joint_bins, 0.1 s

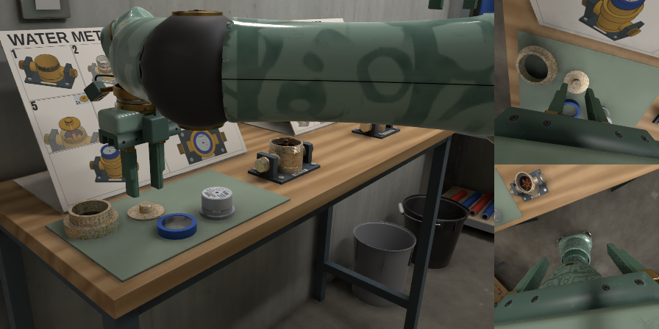R joints 147 30 -92 105 -92 123 -145, 398 -104 318, 0 0 -100, 0 -100 0, 110. L joints 102 48 -90 73 123 -107 65, 611 360 49, 1 0 -100, 11 -99 0, 34. Torso joints 215. Base. Camera 37 673 319, 69 -63 -35, -67 -74 2

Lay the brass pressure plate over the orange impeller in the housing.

128 128 128 128 128 128 128 255 125 127 128 127 125 131 126 78 128 128 128 128
